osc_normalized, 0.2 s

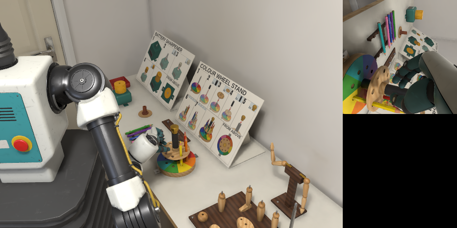R 279 -336 932, 46 -61 -64, 81 59 1, 15, tips 15 32 124, 23 62 126, 7 61 126, -10 40 66, -21 39 59. Base. Camera -733 -423 1746, 83 5 -55, 2 -100 -5

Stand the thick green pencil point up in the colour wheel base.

[0.044, 0.029, 0.006, 0.082, 0.119, -0.035, 0.69, 0.000, 0.000, 0.000, 0.000, 0.000, 0.000, 0.000, 0.000, 0.000, 0.000, 0.000, 0.000, 0.000, 0.000, 0.000, 0.000, 0.000, 0.000]
